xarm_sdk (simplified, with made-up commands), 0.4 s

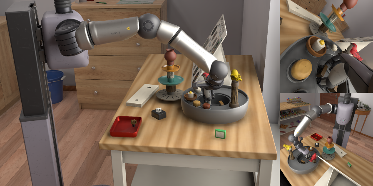R 572 -199 32, 0 0 -100, 10 100 0, 26, tips 12 12 104, 13 66 105, 5 37 62, -8 34 55. Base. Camera 111 -1516 672, 13 91 -39, 99 -16 -5
arm.set_servo_cartesian([572.4, -198.6, 32.1, 179.9, -0.1, 174.5])
arm.set_gripper_position(279)
arm.move_thumb(12.3, 12.4, 104.3)
arm.move_index(12.5, 66.3, 105.0)
arm.move_middle(5.1, 36.6, 62.2)
arm.move_ring(-8.2, 33.6, 55.2)
base.move(0.0, 0.0, 0.0)

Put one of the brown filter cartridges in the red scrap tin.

arm.set_servo_cartesian([572.1, -198.8, 32.6, 179.9, -0.1, 174.5])
arm.set_gripper_position(214)
arm.move_thumb(12.3, 17.4, 104.3)
arm.move_index(12.5, 61.3, 105.0)
arm.move_middle(5.1, 36.6, 62.3)
arm.move_ring(-8.2, 33.6, 55.3)
base.move(-0.2, 0.0, 0.0)
